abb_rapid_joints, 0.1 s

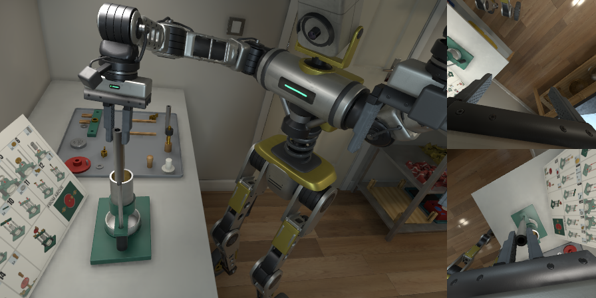R joints 101 15 -76 55 -91 100 -3, 579 -89 378, 12 12 -99, 70 -72 0, 20. L joints -23 139 41 72 132 -109 17, 415 342 535, 0 0 -100, 0 100 0, 110. Torso joints 454. Base. Camera 813 385 739, -62 -53 -57, -72 67 17
T_ROB_R: MoveAbsJ [100.6,14.6,-75.6,54.9,-90.7,99.9,-2.7], vmax, fine, tool0;
T_ROB_R: g_MoveTo 19.6;
T_ROB_L: MoveAbsJ [-22.6,139.3,41.5,71.9,131.8,-108.7,17.0], vmax, fine, tool0;
T_ROB_L: g_MoveTo 110.0;
Set_torso [453.9];
Set_base [0.0,0.0,0.0];

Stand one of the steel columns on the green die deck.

T_ROB_R: MoveAbsJ [100.5,14.7,-75.6,55.1,-90.7,99.8,-2.7], vmax, fine, tool0;
T_ROB_R: g_MoveTo 11.8;
T_ROB_L: MoveAbsJ [-22.6,139.3,41.5,72.0,131.8,-108.7,17.0], vmax, fine, tool0;
Set_base [-0.2,0.0,0.0];
